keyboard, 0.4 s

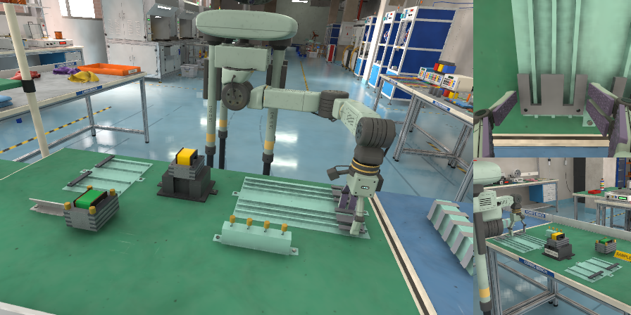R 334 448 618, 0 100 0, 18 0 98, 104. Base. Camera 466, 2 42 91, 100 -6 0

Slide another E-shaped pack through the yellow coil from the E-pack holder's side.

> x18
